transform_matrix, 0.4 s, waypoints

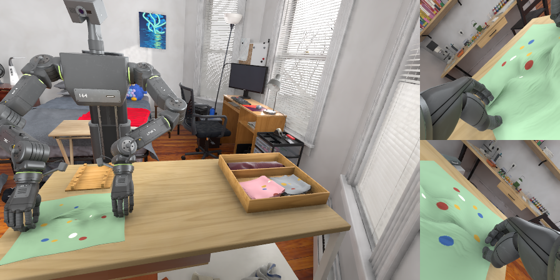R 645 -92 11, 0 0 -100, 100 0 0, 10, tips 14 33 101, 17 53 103, 3 57 103, -11 57 102, -23 58 92. L 630 137 13, 1 0 -100, -100 1 -1, 30, tips 13 -17 105, 17 -59 106, 4 -60 106, -11 -60 102, -23 -61 92. Base. Camera 1226 242 499, -89 27 -37, 25 96 8
right matrix: 0.004 1.000 0.003 0.645 1.000 -0.004 -0.001 -0.092 -0.001 0.003 -1.000 0.011; gripper: 0.010; thumb: 0.014 0.033 0.101; index: 0.017 0.053 0.103; middle: 0.003 0.057 0.103; ring: -0.011 0.057 0.102; little: -0.023 0.058 0.092
left matrix: -0.010 -1.000 0.010 0.630 -1.000 0.010 -0.001 0.137 0.000 -0.010 -1.000 0.013; gripper: 0.030; thumb: 0.013 -0.017 0.105; index: 0.017 -0.059 0.106; middle: 0.004 -0.060 0.106; ring: -0.011 -0.060 0.102; little: -0.023 -0.061 0.092
base: 0.000 0.000 0.000

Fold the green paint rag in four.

right matrix: 0.004 1.000 0.003 0.646 1.000 -0.004 -0.001 -0.092 -0.001 0.003 -1.000 0.007; gripper: 0.000; thumb: 0.016 0.053 0.092; index: 0.017 0.037 0.099; middle: 0.003 0.045 0.101; ring: -0.011 0.049 0.102; little: -0.023 0.051 0.092
left matrix: -0.009 -1.000 0.009 0.630 -1.000 0.009 0.000 0.137 0.000 -0.009 -1.000 0.010; gripper: 0.015; thumb: 0.013 -0.028 0.103; index: 0.017 -0.051 0.105; middle: 0.004 -0.054 0.105; ring: -0.011 -0.052 0.102; little: -0.024 -0.054 0.092
